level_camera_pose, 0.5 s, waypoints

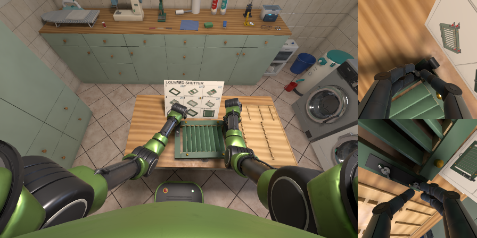R 363 889 480, 2 96 28, -64 -20 74, 10, tips 0 -14 146, 12 13 147, -12 13 146. L -15 889 479, -28 96 -1, 66 20 73, 11, tips 0 14 146, 12 -13 147, -12 -13 146. Base. Camera 965, 0 87 49, 100 0 0
R591722370502596528436480574010t500500500i500500500m500500500 L496722370472596499566520573011t500500500i500500500m500500500 B500500500

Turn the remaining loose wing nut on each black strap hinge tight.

R591724369521596518509479597010i500501499 L497724370479596519598520503010t500499499m500499500 B500499500
